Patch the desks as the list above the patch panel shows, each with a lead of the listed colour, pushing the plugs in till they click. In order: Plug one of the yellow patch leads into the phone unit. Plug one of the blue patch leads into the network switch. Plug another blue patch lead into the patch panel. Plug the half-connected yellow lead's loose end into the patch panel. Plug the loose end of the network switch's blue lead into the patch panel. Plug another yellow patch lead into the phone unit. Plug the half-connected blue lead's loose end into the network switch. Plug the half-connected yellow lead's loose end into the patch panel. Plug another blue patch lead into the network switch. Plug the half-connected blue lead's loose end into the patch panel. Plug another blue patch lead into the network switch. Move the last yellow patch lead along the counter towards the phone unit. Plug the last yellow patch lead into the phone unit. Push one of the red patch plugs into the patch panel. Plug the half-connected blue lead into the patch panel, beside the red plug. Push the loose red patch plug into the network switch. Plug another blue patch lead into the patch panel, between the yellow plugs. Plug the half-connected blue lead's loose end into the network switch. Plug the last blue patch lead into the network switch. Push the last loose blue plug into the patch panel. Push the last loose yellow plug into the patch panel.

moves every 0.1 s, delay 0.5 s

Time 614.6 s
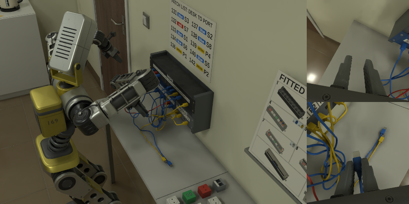C536 R491763600566573484477500403014e493688558 L452738691544582537564500423023e362709696

R519505531501478500500
R519507526501483500500
R521510520500490500500
R523511515500495500500
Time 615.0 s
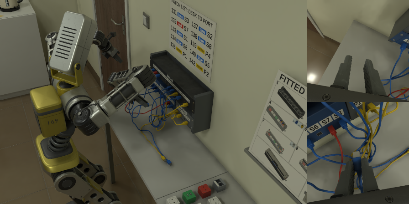C536 R493761616570571508512499401014e491688561 L452738691544582537564500423023e362709696

R522512511
R520511509
R516509507
R511506504
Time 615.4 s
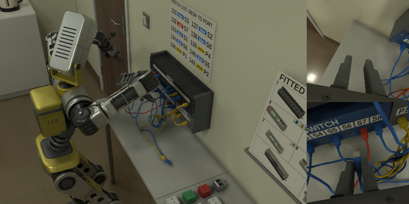C536 R500764629565570528540499409014e495691557 L452738691544582537564500423023e362709696

R505503502
hold
hold
hold
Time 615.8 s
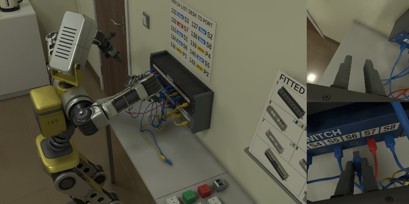C536 R510769634564571530543499410014e497697558 L452738691544582537564500423023e362709696

R502500502
R505500504501499500500
R506500504
R506500503
R507499504
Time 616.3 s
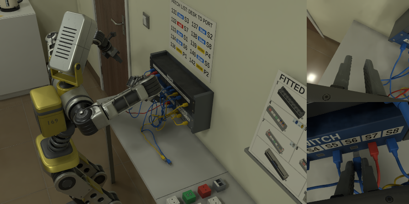C536 R512770635564571530543499410014e497698558 L452738691544582537564500423023e362709696

R508500504
R510500505
R511500505
R512500505
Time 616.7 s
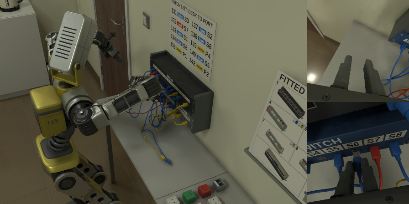C536 R514770636564570531543500410014e498698558 L452738691544582537564500423023e362709696

R513500506
R510500505
R510500504
R507500503
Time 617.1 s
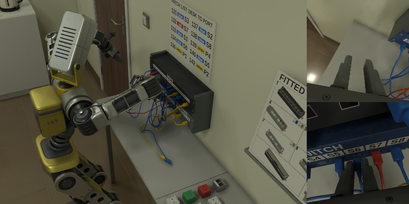C536 R515769637563571531543500410014e498699558 L452738691544582537564500423023e362709696

R504500502
R503500501
hold
hold
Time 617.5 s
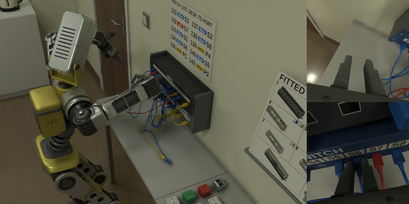C536 R516769638563572530543500410014e498699558 L452738691544582537564500423023e362709696

R500500500500500500500
hold
hold
hold
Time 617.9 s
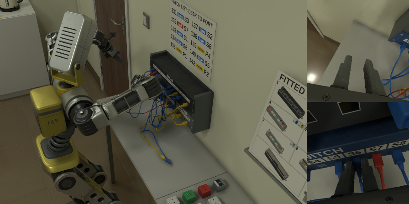C536 R516770638564571531544500410014e498699558 L452738691544582537564500423023e362709696

R500500500500500500510
R500500500500500500509
hold
R499496500
R497491498
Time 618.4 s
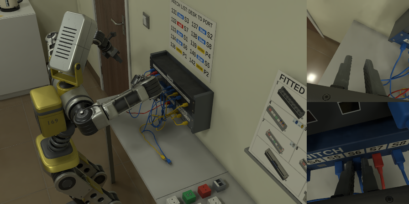C536 R516770638564571531544500410014e498699558 L452738691544582537564500423023e362709696

R491485494501502500500
R483482489500504500505
R474482483500508500500
R468484478500512500500
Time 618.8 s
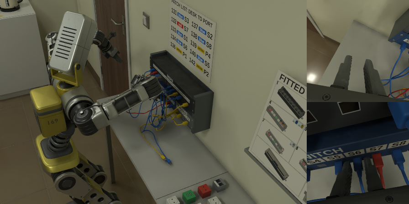C536 R516769638564571531544500410023e498699558 L452738691544582537564500423023e362709696

R463491473499516500500e489486510
R460497469499519501500e487490515
R464502466500521501500
R473507462500522501500
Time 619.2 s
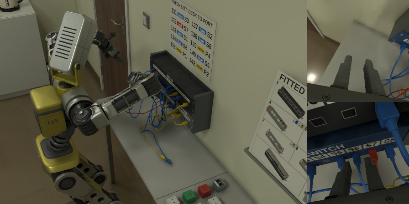C536 R511763634565571528540500408028e497695556 L452738691544582537564500423023e362709696

R486512460499523501500
R497517457499523501500
R508521455500523501500
R515524454500522501500
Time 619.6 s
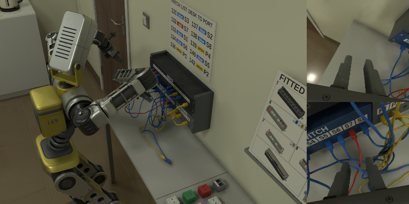C536 R495759622569571512517501401028e493690560 L452739691544582537564500423023e362709696

R518525454499522501500e515512480
R518525454500522501500e514511477
R518524454500522501500
R517524455500521501500
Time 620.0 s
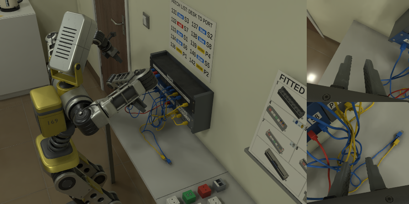C536 R491765604569572489484501401028e493692561 L452738691544582537564500423023e362709696

R519524459500521501500
R521525464500522501500
R525526472501521500500
R527528481501519500500
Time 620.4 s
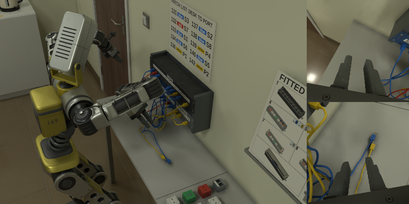C536 R499776584560573468452501412028e499697553 L452738691544582537564500423023e362709696

R525528490500516500500
R520526496500512500500
R513521500501507500500e501513505
R506516500501503500500e500509505
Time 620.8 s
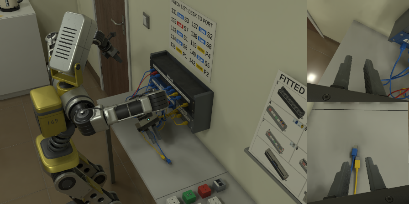C536 R507786567546574450427500432028e505704541 L452738691544582537564500423023e362709696

R502510501
hold
hold
hold
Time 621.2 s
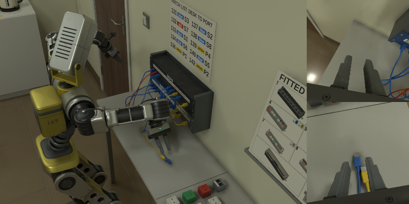C536 R517798563534574442413500450028e507713538 L452738691544582537564500423023e362709696

R503501495501501501494
R506504490502503501500e502504486
R508510488502503501500e503513481
R507515489501502501500
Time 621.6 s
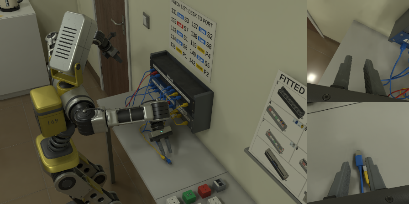C536 R518801564533574442413500451028e507716539 L452738691544582537564500423023e362709696

R505516492501501501500
R503515495e500514496
R502511497e500513494
R501508498e500510496
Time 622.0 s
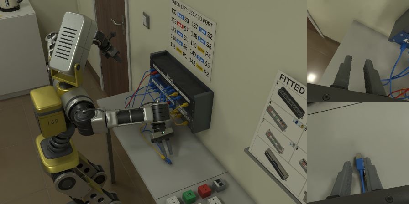C536 R520803561531576443412500453022e507717536 L452739691544582537564500423023e362709696

R499504502e500505501
R497501505e499504503
R497500507e499503506 L500500500
R497500506
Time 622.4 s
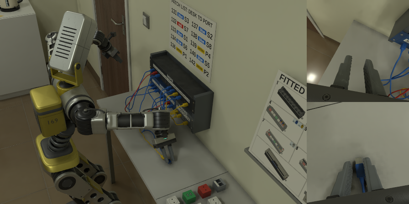C536 R522809558529577443411499454022e508723532 L452739691544582537564500423023e362709696

hold
R499500502500500500478
R499500500
R498500499
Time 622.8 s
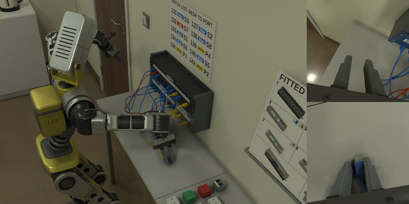C536 R521810559529577443411500454022e508726532 L452738691544582537564500423023e362708696

hold
hold
hold
hold
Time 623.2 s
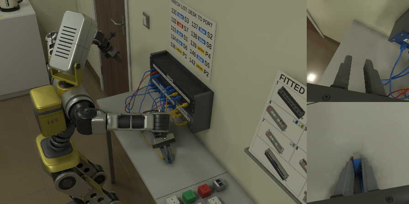C536 R521811560529577443411500455014e507726533 L452738691544582537564500423023e362709696

R497492501500498500500
R493483503499496499500
R487474507499492499500
R482468511498489499500
R478464517498485499500
